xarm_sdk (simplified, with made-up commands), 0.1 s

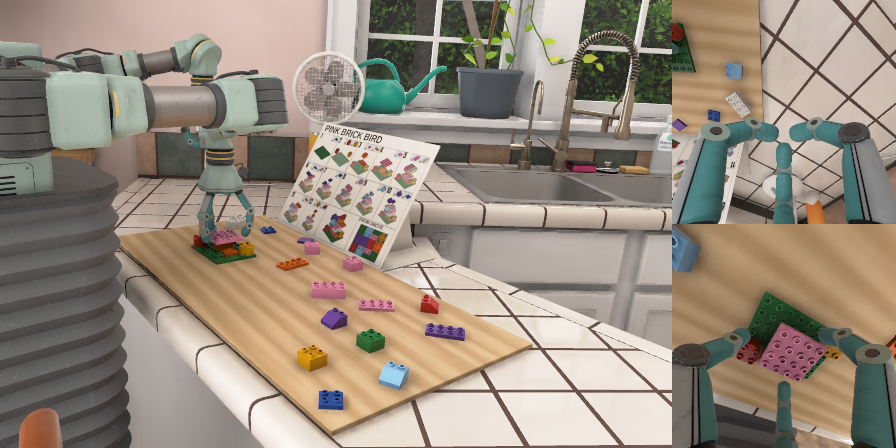R 494 58 58, -1 -1 -100, -9 -100 1, 87, tips 0 -51 147, 45 26 147, -45 26 147. L 602 320 193, 0 0 -100, -47 88 0, 14, tips 0 15 133, 13 -8 133, -13 -7 132. Base. Camera -137 -999 442, 65 70 -28, 74 -67 5
right.set_servo_cartesian([494.0, 58.1, 57.8, 179.4, 0.3, -4.9])
right.set_gripper_position(520)
right.move_thumb(0.0, -50.9, 146.8)
right.move_index(44.6, 26.2, 146.8)
right.move_middle(-44.8, 26.0, 146.9)
left.set_servo_cartesian([602.2, 319.7, 193.4, -179.9, -0.2, -152.2])
left.set_gripper_position(86)
left.move_thumb(0.0, 15.4, 132.9)
left.move_index(13.2, -7.6, 132.7)
left.move_middle(-13.0, -7.4, 132.2)
base.move(0.0, 0.0, 0.0)

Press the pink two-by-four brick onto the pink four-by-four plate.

right.set_servo_cartesian([494.0, 58.1, 58.8, 179.5, 0.2, -4.9])
right.set_gripper_position(512)
right.move_thumb(0.0, -51.2, 146.9)
right.move_index(43.9, 25.3, 146.7)
right.move_middle(-44.0, 25.2, 146.8)
left.set_servo_cartesian([602.2, 319.7, 193.5, -179.9, -0.2, -152.2])
left.set_gripper_position(90)
left.move_thumb(0.0, 15.8, 132.7)
left.move_index(13.4, -7.8, 132.8)
left.move_middle(-13.5, -7.8, 132.5)
base.move(-0.1, 0.1, 0.0)
